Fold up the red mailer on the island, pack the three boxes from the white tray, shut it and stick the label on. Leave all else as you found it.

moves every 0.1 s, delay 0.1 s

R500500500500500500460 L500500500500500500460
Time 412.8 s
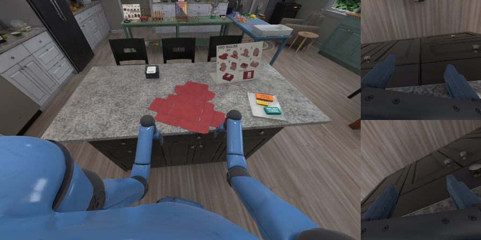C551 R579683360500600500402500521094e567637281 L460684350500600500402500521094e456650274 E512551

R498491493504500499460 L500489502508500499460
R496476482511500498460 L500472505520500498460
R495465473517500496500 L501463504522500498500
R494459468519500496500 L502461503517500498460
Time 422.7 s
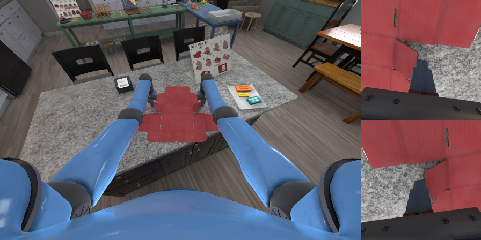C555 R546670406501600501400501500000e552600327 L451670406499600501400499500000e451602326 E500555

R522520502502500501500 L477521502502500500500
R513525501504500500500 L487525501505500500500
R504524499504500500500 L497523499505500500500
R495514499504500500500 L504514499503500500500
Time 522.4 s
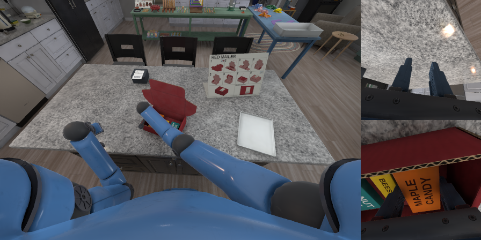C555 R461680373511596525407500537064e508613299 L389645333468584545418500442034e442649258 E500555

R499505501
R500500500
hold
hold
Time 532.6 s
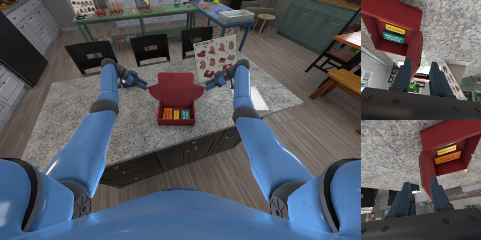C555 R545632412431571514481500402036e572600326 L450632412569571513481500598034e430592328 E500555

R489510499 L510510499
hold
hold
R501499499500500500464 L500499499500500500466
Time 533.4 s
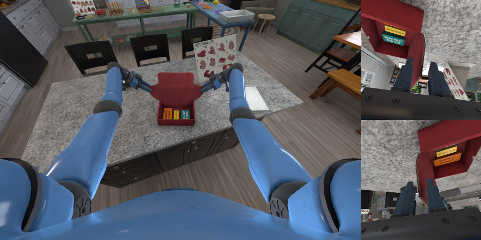C555 R541636412430571513482500402009e571601325 L453636412569571512483501599016e431592328 E500555

R500500500
hold
hold
hold
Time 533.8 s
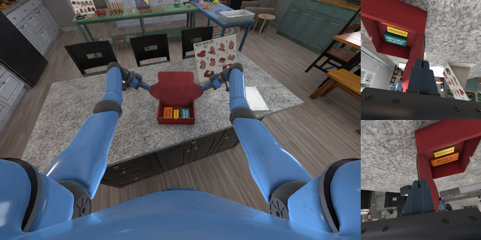C555 R541636412430570512482499402002e571601326 L453636412570571511483501599002e431592328 E500555

hold
R500501496501505500500 L501500496501496500500
R499501490501509500500 L501500490502492500500
R498501486501510500500 L502500486502490500500
R497501486501514500500 L504500486501486500500
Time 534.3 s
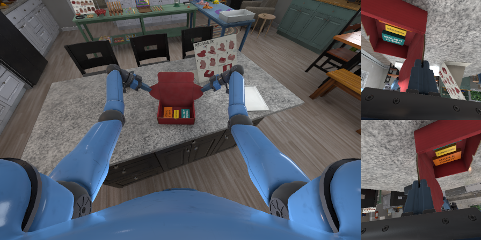C555 R541636409431570519474501403002e570608321 L454636409568571518475499597002e432603323 E500555

R495501487501519500500 L505500487501481500500
R494501487501522500500 L506501487501478500500
R493501487501523500500 L507501488501477499500
R492502489500523501500 L508501489501477499500
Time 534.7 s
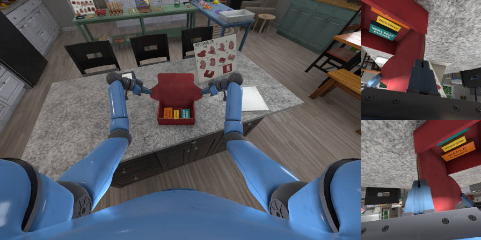C555 R539636404440569541447503415002e567625308 L455636404560569539448497585002e436622310 E500555

R491502490500523501500 L509501490501477499500
R490502491500524501500 L509501491501477499500
R490502491501523501500 L510501492501477499500
R490502492501523501500 L511501493502477499500
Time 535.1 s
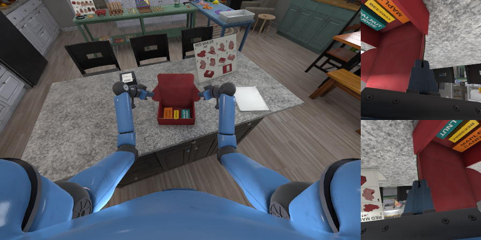C555 R536636399458567561420503441002e560636296 L459637400543568560421497561002e443634297 E500555

R489502493501523502500 L511502493502477499500
R488503493502523502500 L511502494502477498500
R489503494503522502500 L511503494503477498500
R489503494503521503500 L510503494504478498500
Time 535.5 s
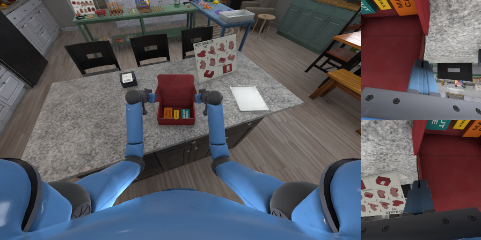C555 R531637396481564575404503473002e553641286 L464637396520564574404498528002e450641286 E500555

R489503494504521503500 L510503494504479498500
R491504494505517503500 L508503495505484498500
R494505494506511502500 L505504494506489498500
R497509491511506501500 L502508491511493499500
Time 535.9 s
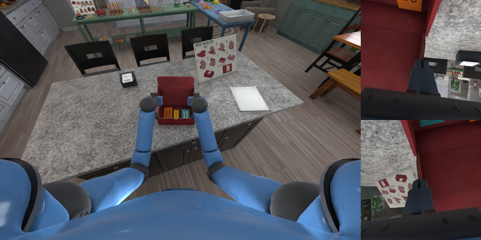C555 R527639393501557582400500501002e548643279 L468639394501558582400500501002e456644278 E500555

R499513486516503501500 L501513486516496499500
R501517483520502501500 L500517483520498500500
R502519483522501501500 L499519483522499500500
R502519485520500500500 L498519486520500500500
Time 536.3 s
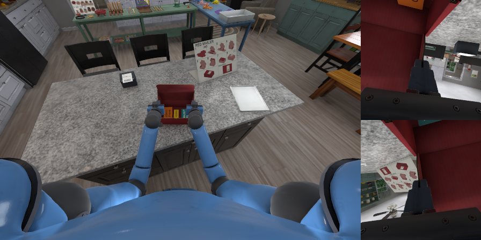C555 R526644388504533594400498505002e551648264 L468645388497534594400502496002e454649261 E500555

R502517490517500500500 L498516490517500500500
R502516493515500500500 L497515493515499501500
R501512495510500500500 L499511496510500500500
R500506497 L500506498504500500500
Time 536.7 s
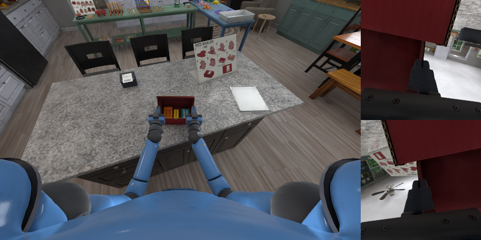C555 R526652383503507600400498503002e556651251 L468652383499508600400502498002e451651247 E500555

R500501499
hold
L499499500
hold
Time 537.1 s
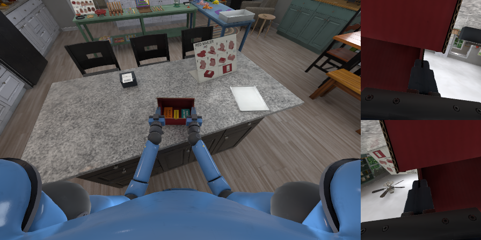C555 R526652383503507600400498503002e556651251 L468652383498507600400502498002e451651247 E500555

L499499500500500500520
hold
hold
hold
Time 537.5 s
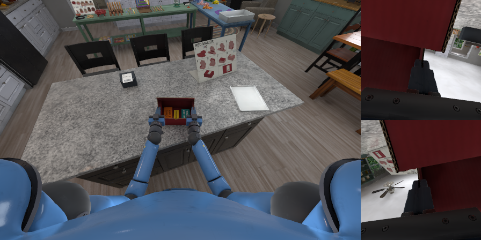C555 R526652383503507600400498503002e556651251 L468652383499507600400502499002e451651247 E500555

hold
hold
hold
hold
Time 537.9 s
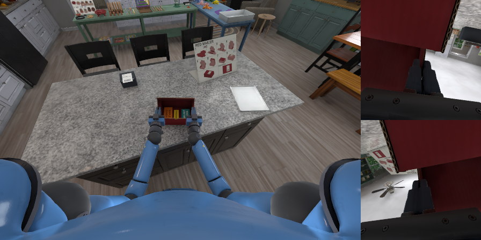C555 R526652383503507600400498503002e556651251 L468652383499507600400502498022e451651247 E500555

hold
hold
L500499494
L500498478500500501500
L502494463499500505540
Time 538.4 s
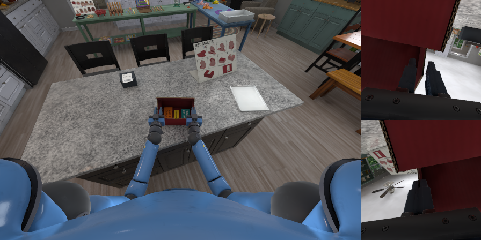C555 R526652383503507600400498503002e556651251 L468652382498507600400502498022e451651246 E500555

L505484460498502514540
L507476465497504522540
L509472471497505528540
L512469478497505530540
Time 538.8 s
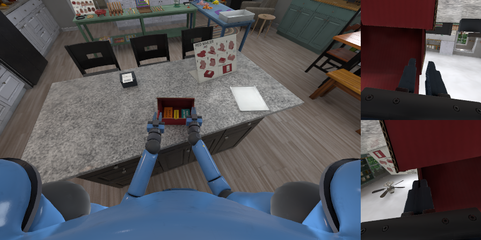C555 R526652383503507600400498504002e556651251 L470644365500511599403478502026e446649230 E500555

L517465489497505530531
L520463499497505530500
L523462507498505531500
L525461511499505531500
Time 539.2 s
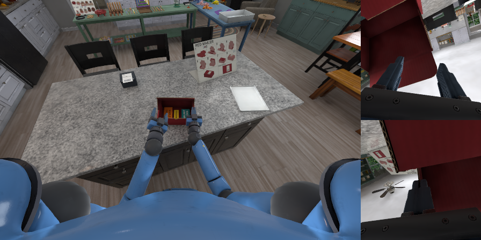C555 R526652383503507600400498504002e556651251 L477631361501516599420441510064e446650234 E500555

L525460513499505530500
L525462515498505530500
L524466521498505530500
L522473528499506530500
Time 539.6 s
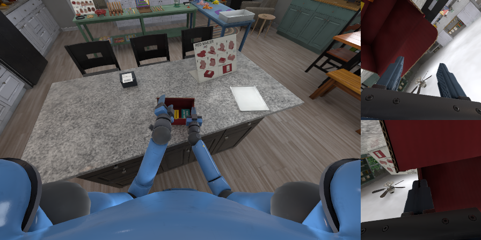C555 R526652383503507600400498504002e556651251 L488614366501519598456412517064e455650253 E500555

L521481534499506529500
L516487533499505524500
L508494519
L502499505500501503500
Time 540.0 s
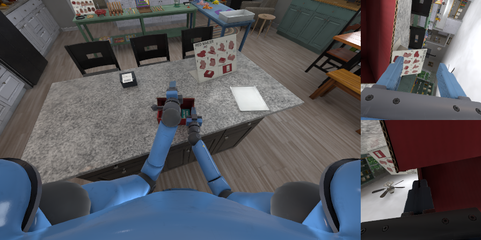C555 R526652383503507600400498504002e556651251 L496605380500521598497402521064e466646271 E500555

hold
hold
hold
hold
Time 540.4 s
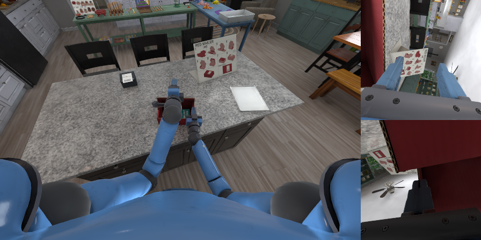C555 R526652383503507600400498504002e556651251 L497604381501521598500402521064e467645272 E500555

hold
L501501500
hold
hold
L499506501
